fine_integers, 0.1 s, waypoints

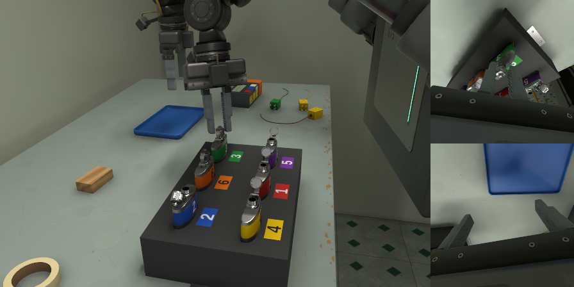R 563 -289 154, 0 0 -100, 0 -100 0, 110. L 427 -40 127, -9 24 -97, -93 -37 0, 21. Camera 337 614 396, 14 -90 -42, -99 -13 -4
56298,-28930,15374,-31415,-2,12,11000,42700,-4033,12734,-24684,16650,3192,2096

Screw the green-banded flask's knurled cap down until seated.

56294,-28894,15389,-31418,0,14,11000,42981,-3868,12656,-27640,12037,3588,1596
